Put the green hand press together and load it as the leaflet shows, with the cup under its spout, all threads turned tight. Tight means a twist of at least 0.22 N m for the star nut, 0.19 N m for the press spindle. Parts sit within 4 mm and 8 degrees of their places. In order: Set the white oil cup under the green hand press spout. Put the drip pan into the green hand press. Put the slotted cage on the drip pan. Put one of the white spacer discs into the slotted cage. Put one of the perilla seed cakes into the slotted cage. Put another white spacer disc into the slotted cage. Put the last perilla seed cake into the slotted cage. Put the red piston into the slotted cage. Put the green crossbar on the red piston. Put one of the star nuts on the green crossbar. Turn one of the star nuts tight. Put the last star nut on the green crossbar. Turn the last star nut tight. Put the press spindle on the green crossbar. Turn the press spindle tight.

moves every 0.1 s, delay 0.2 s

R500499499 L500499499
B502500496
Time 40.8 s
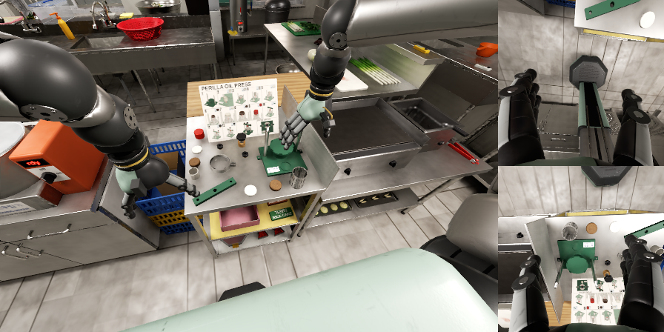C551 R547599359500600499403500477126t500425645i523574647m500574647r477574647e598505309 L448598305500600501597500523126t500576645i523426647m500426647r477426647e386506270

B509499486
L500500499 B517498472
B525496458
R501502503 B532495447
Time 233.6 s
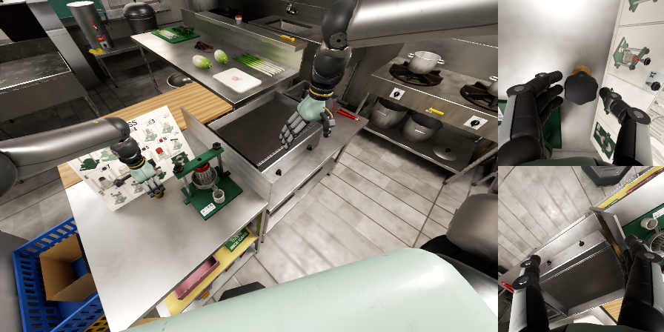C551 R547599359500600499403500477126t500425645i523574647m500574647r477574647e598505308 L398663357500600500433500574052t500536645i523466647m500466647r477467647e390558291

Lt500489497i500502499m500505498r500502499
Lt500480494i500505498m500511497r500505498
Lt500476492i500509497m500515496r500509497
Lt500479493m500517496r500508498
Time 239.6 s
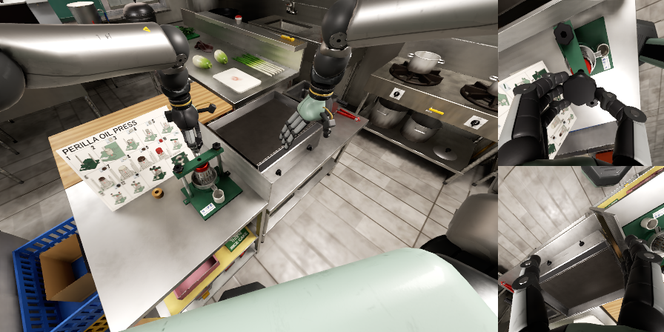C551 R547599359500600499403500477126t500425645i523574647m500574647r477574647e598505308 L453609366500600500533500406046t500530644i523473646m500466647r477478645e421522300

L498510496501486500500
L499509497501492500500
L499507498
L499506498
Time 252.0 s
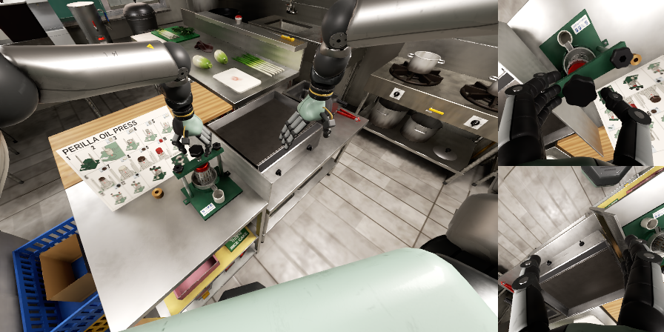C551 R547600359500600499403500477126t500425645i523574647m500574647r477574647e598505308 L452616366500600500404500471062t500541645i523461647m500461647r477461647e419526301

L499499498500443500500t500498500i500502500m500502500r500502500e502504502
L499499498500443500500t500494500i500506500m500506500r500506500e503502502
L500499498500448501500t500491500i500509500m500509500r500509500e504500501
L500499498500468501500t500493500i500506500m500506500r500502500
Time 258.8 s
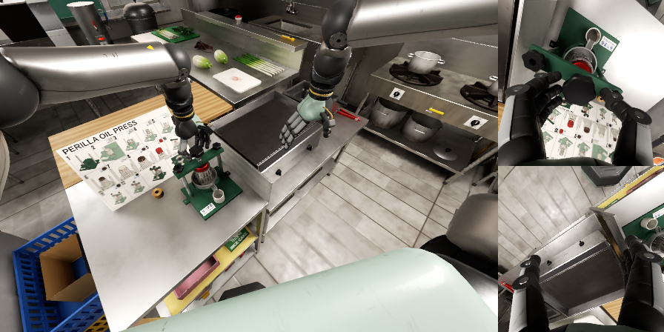C551 R547599359500600499403500477126t500425645i523574647m500574647r477574647e598505308 L453617365500600500476500403054t500537645i523465646m500465647r477465647e418528302

Lt500486497i500505499m500507498r500505498
Lt500477493i500511498m500513497r500511497
Lt500478493i500511498m500514497r500510498
Lt500477493i500512498m500520497r500512498
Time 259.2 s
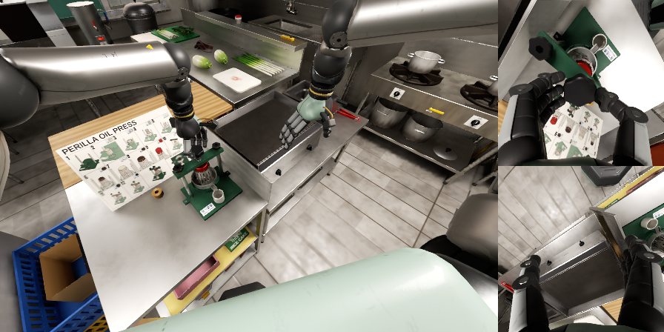C551 R547599359500600499403500477126t500425645i523574647m500574647r477574647e598505308 L453617365500600500487500401048t500531644i523471645m500465646r477471645e419527302

L498499499500505500500t500477493m500522497
L498499499500527500500m500522496e507493500
L498499499500548500500i500507499m500521496
L498499499500556500500t500478493i500505499m500520496r500508499
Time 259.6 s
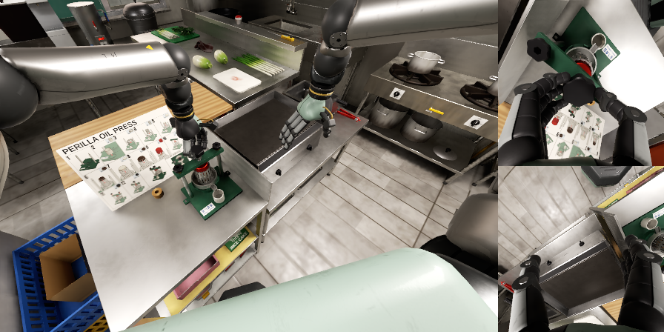C551 R547599359500600499403500477126t500425645i523574647m500574647r477574647e598505308 L452617365500600500470500405047t500530644i523476645m500465647r477474645e419526301

L499499499500558499500t500479494m500519496r500507499e511486498
L499499499500558499500t500480495i500504499m500518497
L500499499500557500500t500481495r500506499
L500499499500556500500t500482495i500503499
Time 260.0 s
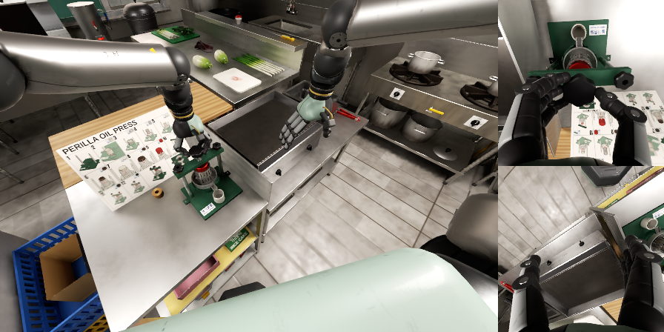C551 R547599359500600499403500477126t500425645i523574647m500574647r477574647e598505309 L452617365500600500408500461047t500530644i523476645m500465647r477474646e422520300

L501499499499555500500m500517497
L501499498499555500500t500483496r500505499e509498501
L501499498500555499500i500502500m500516497e503501501
L501500498500555499500t500484496e502502501
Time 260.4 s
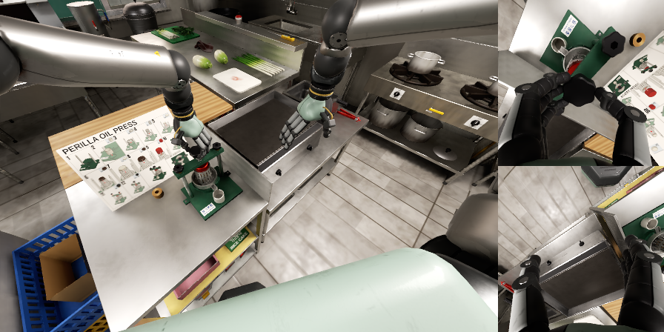C551 R547599359500600499403500477126t500425645i523574647m500574647r477574647e598505308 L452617366500600500410500543047t500531644i523476645m500466647r477474646e426516299

L501499497500554499500m500515497r500504499e503502502
L501500497500554500500e502504502
L501500496500554500500t500484496e502504503
L501499496499554499500t500485496e503503502
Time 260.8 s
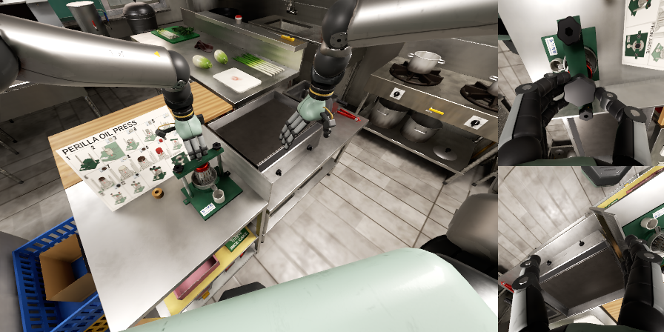C551 R547599359500600499403500477126t500425645i523574647m500574647r477574647e598505308 L452617366500600501472499596048t500531645i523476646m500466647r477474646e426515298

L501500496499555499500i500501499e504503502
L500500495499554500500m500514497r500503499e502504502
L500500495500555500500e501505503
L500500495499555500500e501504502
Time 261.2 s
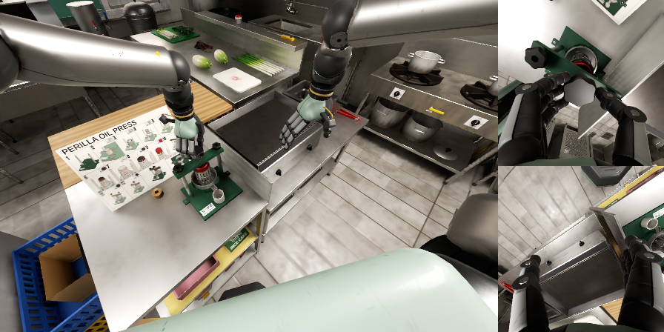C551 R547599358500600499403500477126t500425645i523574647m500574647r477574647e598505308 L453617366500600500552500586048t500531645i523476645m500466647r477474646e426515298

L499499495499554500500e503503502
L499500495499554500500t500483495i500502500m500515497r500504499e502504502
L498500495499555500500e502504502
L498500495499555500500e504501501
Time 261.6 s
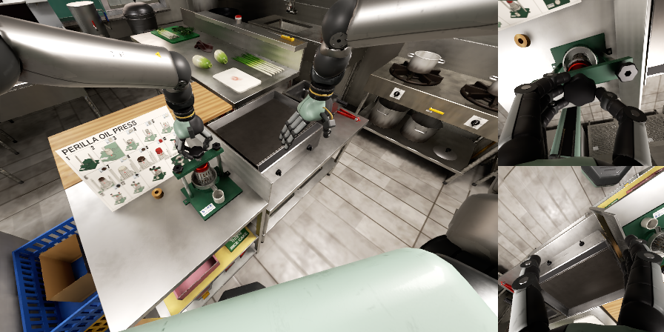C551 R547600358500600499403500477126t500425645i523574647m500574647r477574647e598505308 L453617366500600500598500519048t500531645i523475645m500466647r477474646e425516298

L498499496500555500500
L497499496500548500500t500490498m500510499r500503500
L497499497500526500500t500498500i500501500m500502500r500501500
L497499497t500501500i500499500m500499500r500499500
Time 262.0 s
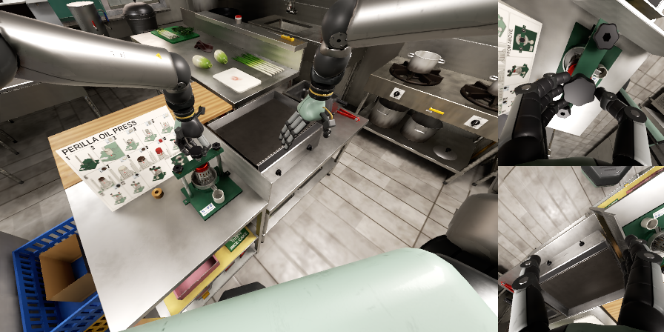C551 R547599358500600499403500477126t500425645i523574647m500574647r477574647e598505308 L453618365500600500582500443048t500531644i523475646m500465647r477474646e427513298

Lt500501500
Lt500501500i500499500r500499500
L498500498500498500500t500501500i500498500m500499500r500498500
L499500498500489500500t500504500i500495500m500496500r500496500
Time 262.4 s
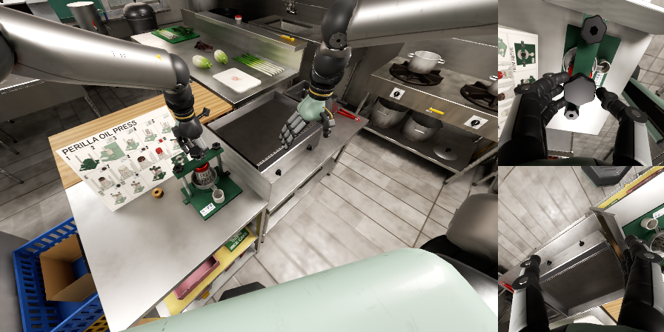C551 R547599359500600499403500477126t500425645i523574647m500574647r477574647e598505308 L453618365500600500578500438052t500533645i523474646m500464647r477473646e428513298

L499500498500467500500t500508499i500487500m500493499r500490500e491518507
L499499499500450500500t500509500i500485501r500490501e485528510
L498500499500444500500t500505500i500490500m500497499
L499500499500443501500i500497500m500501500
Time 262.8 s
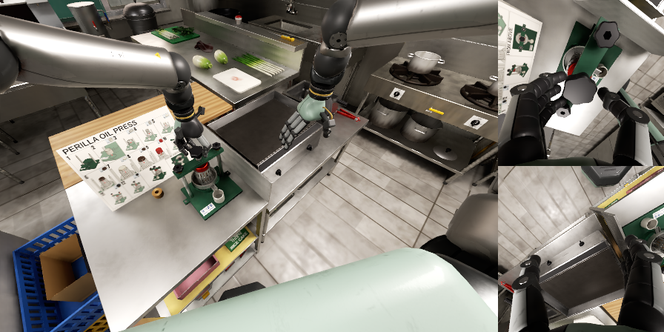C551 R547599359500600499403500477126t500425645i523574647m500574647r477574647e598505309 L453618366500600500597500477062t500539644i523464646m500459647r477466646e423519300

L500499498500443501500i500501500m500503500r500498500
L500499498500443501500
L499499498500443500500m500502500
L499499499500443500500e500510503
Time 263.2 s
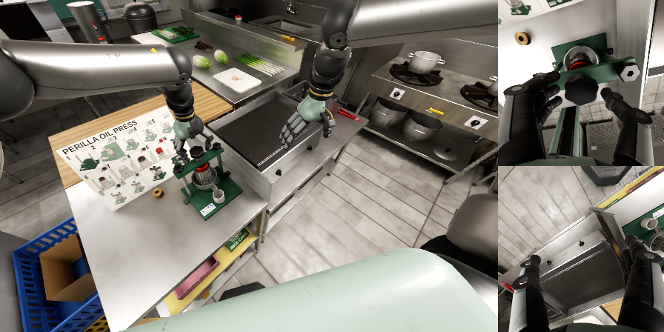C551 R547599359500600499403500477126t500425645i523574647m500574647r477574647e598505308 L453618366500600500580500560063t500541645i523461646m500460646r477462647e420526301

L498499499500443501500e504504502
L499500498500443501500e504501501
L500500498500443501500e504501501
L499499498500443501500e504500501
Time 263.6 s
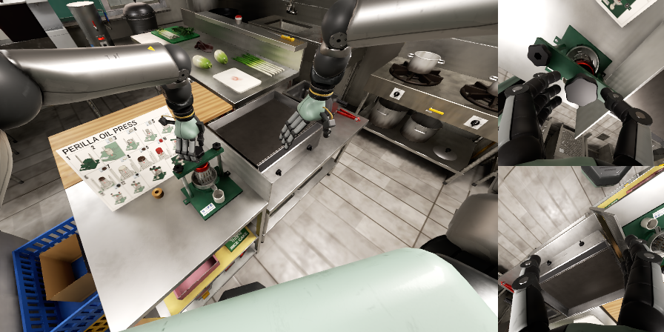C551 R547599359500600499403500477126t500425645i523574647m500574647r477574647e598505308 L453618366500600500506500600063t500541645i523461646m500460646r477461647e419528302

L499499498501443500500e501502501
L499499498501443500500e500503501
L498499498500443500500e503502502
L498499498500443501500e503501501
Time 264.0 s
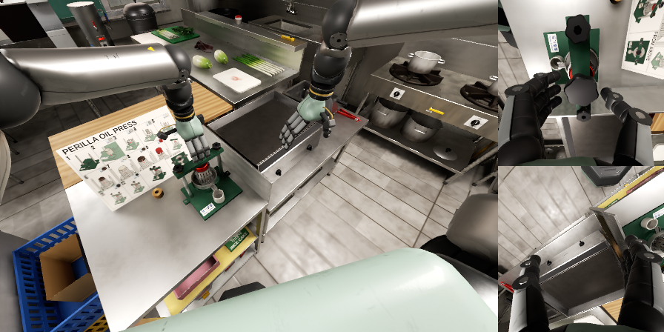C551 R547599359500600499403500477126t500425645i523574647m500574647r477574647e598505308 L452617366500600500428500569063t500541645i523461646m500460646r477461647e419528302

L499500497500444501500e503502501
L500500497500443500500e503501501
L500499498501443500500e502501501
L499498498501443501500e502502501
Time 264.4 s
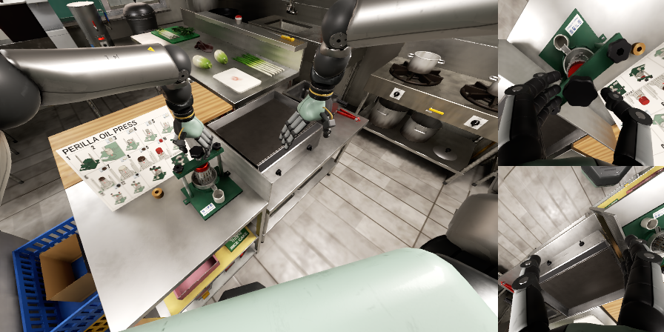C551 R547599359500600499403500477126t500425645i523574647m500574647r477574647e598505308 L452618365500600500401500489063t500541645i523461646m500460646r477461647e419527302

L499499498500444500500e502502501
L499500498500443500500t500497500i500503500m500503500r500503500e503503502
L499499498500443500500t500494500i500506500m500506500r500506500e502503502
L500499498500452500500t500490500i500509500m500509500r500510500e503501501
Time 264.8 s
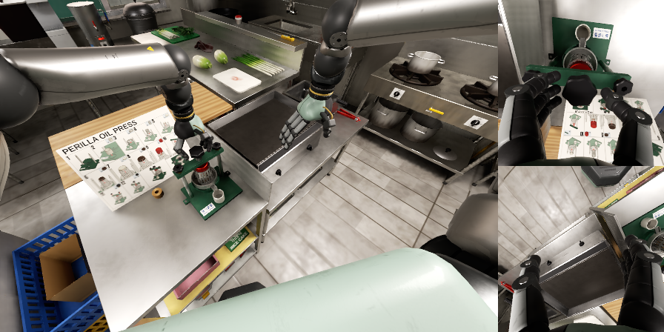C551 R547599359500600499403500477126t500425645i523574647m500574647r477574647e598505308 L452618365500600500445500417062t500541645i523461646m500461646r477461647e419528302

L500499498500473500500t500490500i500505500m500510500r500505500
L499499498500491500500t500495500i500505500m500499500r500505500
Lt500499500i500504500m500499500r500504500e503498500
Lt500493499m500505499r500505499
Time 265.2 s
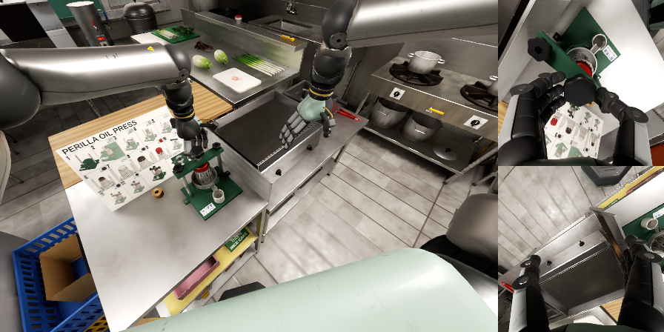C551 R547599359500600499403500477126t500425645i523574647m500574647r477574647e598505308 L453617365500600499488500401050t500533645i523468646m500465647r477469647e419528302

L499499498t500483496i500508499m500512498r500509498
Lt500475492i500511497m500518497r500512497
L499499499501509500500t500477492r500510497
L499499499501531500500t500478493i500509498m500519497r500511498
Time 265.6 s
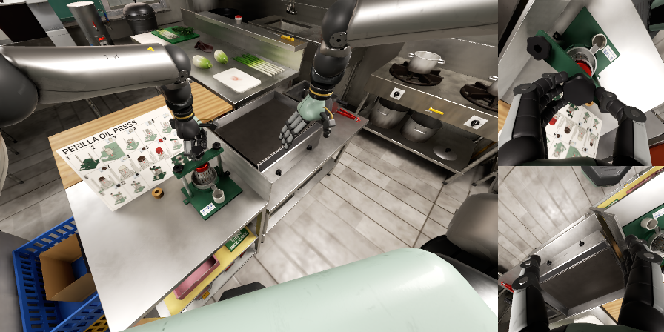C551 R547599359500600499403500477126t500425645i523574647m500574647r477574647e598505308 L453617365500600499488499401048t500530645i523474646m500464647r477474646e419527302

L499499499500550500500t500480494i500507499m500518497r500509498
L499499500500558500500t500482495i500506499m500517497r500508498e511488499
L499499499500558499500t500483495i500505499m500516497r500507498
L500499499500558499500t500484496i500504499m500515498r500506499
